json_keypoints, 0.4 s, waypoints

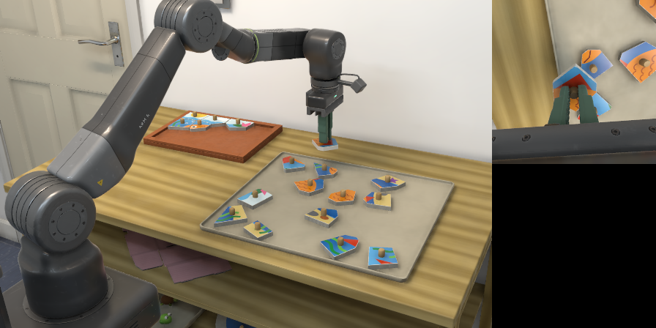R 724 -217 87, 0 0 -100, -100 -1 0, 11. Base. Camera -525 -791 683, 76 49 -44, 52 -85 -5
{"arm": {"points": [724.0, -217.3, 207.1, 739.4, -217.1, 87.1, 708.3, -217.5, 87.1]}, "base": [0.0, 0.0, 0.000]}

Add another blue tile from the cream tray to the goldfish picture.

{"arm": {"points": [744.0, -111.8, 206.1, 755.8, -105.3, 86.1, 731.3, -117.1, 86.1]}, "base": [0.1, -0.1, 0.000]}
